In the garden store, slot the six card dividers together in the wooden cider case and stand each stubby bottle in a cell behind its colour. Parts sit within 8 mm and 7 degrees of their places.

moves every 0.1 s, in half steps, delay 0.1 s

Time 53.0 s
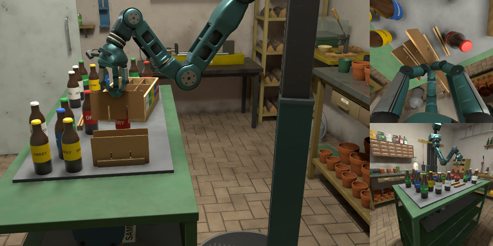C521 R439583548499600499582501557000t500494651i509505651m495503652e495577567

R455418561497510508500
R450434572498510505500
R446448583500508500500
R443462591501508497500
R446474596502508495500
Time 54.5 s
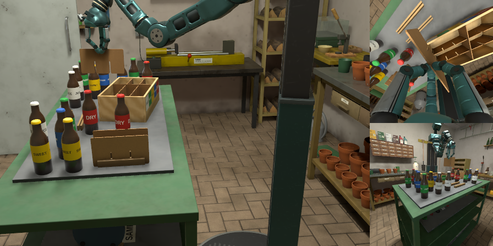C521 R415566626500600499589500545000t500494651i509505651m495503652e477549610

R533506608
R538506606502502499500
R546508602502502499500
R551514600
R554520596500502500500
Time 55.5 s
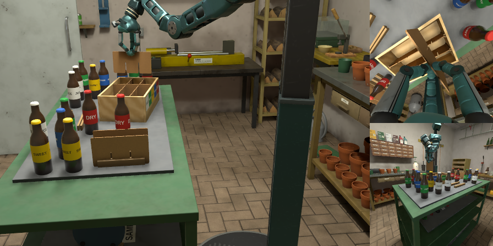C521 R437581672500600499591500541000t500494651i509505651m495503652e494548633

R502522504
R500506500
hold
hold
R497506499499500494500
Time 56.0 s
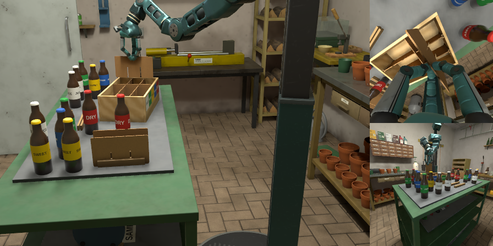C521 R438584672500600500591500541000t500494651i509505651m495503652e495549633

R495514498500500487500
R493516499
R496516500500500496500
R497514499
R496510500
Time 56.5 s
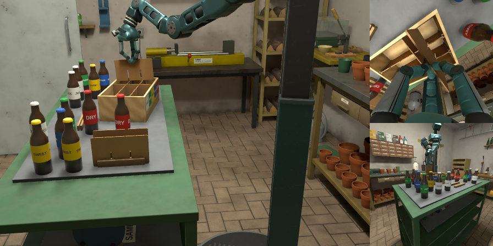C521 R437588672507600500591494541000t500494651i509505651m495503652e492546633

R500510500502500504500
R504510500501500506500
R506514499502500508500
R506514499502500508500
R506522499
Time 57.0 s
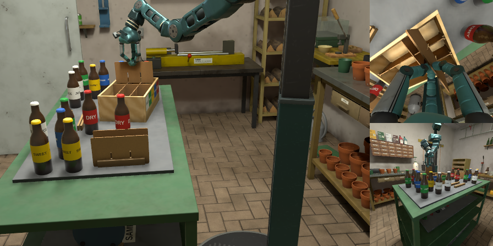C521 R437591672502600501591498541000t500494651i509505651m495503652e495551632

R504526500
R502538499
R500544500500500500500
R500538500
R500530500
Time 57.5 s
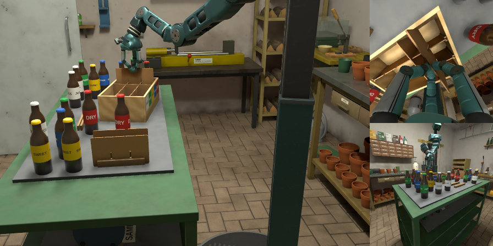C521 R438599672501600501591499541000t500494651i509505651m495503652e497554631

R500526500
R502528499
R500536500
R500544500
R500544500
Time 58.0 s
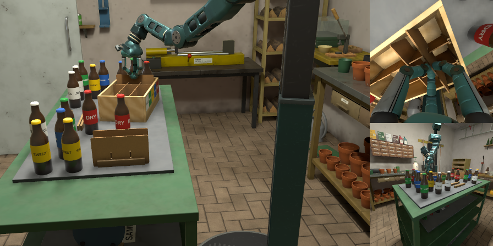C521 R438607672501600501591499541000t500494651i509505651m495503651e497555630

R500540500
R500528500
R500518500
R500510500
hold
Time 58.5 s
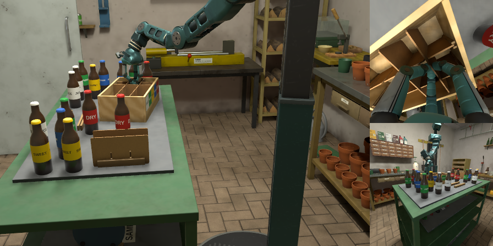C521 R438613672501600501591499541000t500494651i509505651m495503651e497556630

hold
Rt500525482m532482470
R500504500t500518487i474485480m524486479
Rt500504497i490494494m507496494
Rt500493501i502501500m494503500
Rt500492502i504502501m493504501
R500500500t500492502i504502501m492504502
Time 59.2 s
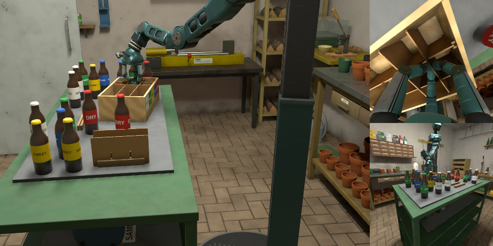C521 R438614672501600501591499541006t500489652i511506652m491505651e497556630

R500488500t500494501m493504502
R500468500i501501500m493504502
R500440500t500497501m496502501
R500414500t500501500i499500500m501500500
R500402500t500502500
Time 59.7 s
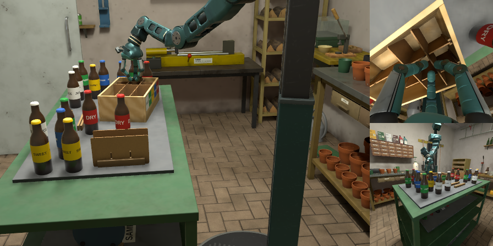C521 R438602672501600501591499541016t500483653i513508652m485509653e497555630

R500408500m502499499
R498428501m502499500
R500454500
R500478500
hold
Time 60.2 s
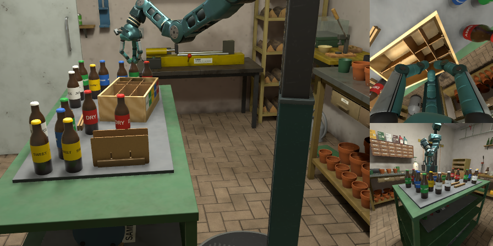C521 R438586672501600501591499541013t500485653i513507652m487507653e495550632

hold
hold
B500500502
B500500510
B500500521
R498500496 B500500532
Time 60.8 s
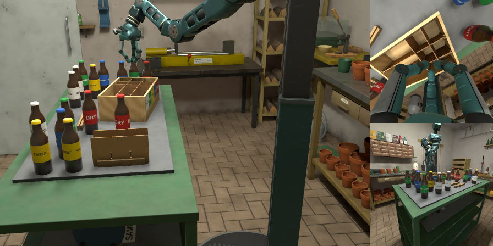C521 R435586669501600501590499543013t500485653i513507652m488507653e493550630

B500500542
B500500551
R499500498 B500500560
R499500498 B500500567
B500500573
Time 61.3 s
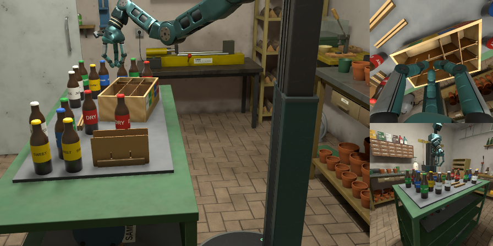C521 R419586641501600501580499560013t500485653i513507652m488507653e483550615

R499500498500498500500 B500500577
B500500580
B500500581
B500500582
B500500581
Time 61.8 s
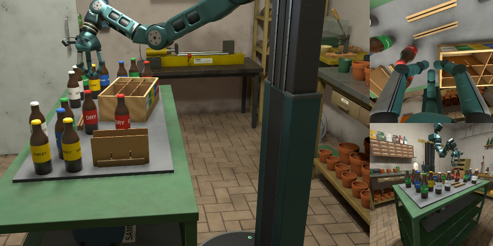C521 R405586596500600501558499581013t500485653i513507652m488507653e474550590

B500500578
B500500574
B500500568
B500500561
B500500553
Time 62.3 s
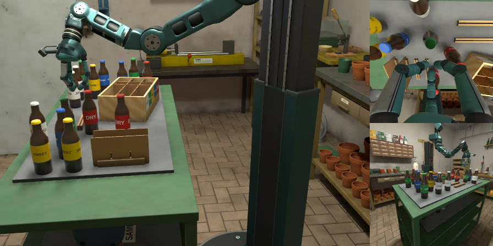C521 R404586554500600502535499594013t500485653i513507652m488507653e473550566

B500500544
R501500502 B500500533
B500500523
R500500504 B500500513
R500500504500502500500
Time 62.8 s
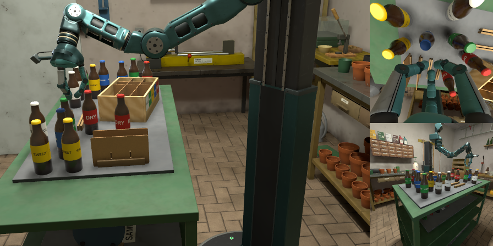C521 R408586536500600501524499597013t500485653i513507652m488507653e474550556

hold
hold
hold
hold
R512506497500506500500t500498500i502501500m498501500
R528514494500514500500t500496500i504502500m496503500
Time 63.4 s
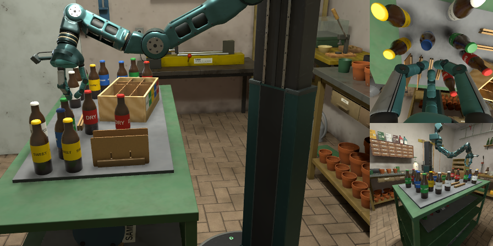C521 R408586536500600501526499597013t500485653i513507652m488507653e475551556

R549526491500526500500t500496500
R563534488500534500500
R572538484500538500500
R574540483500538500500
R574542483498538501500
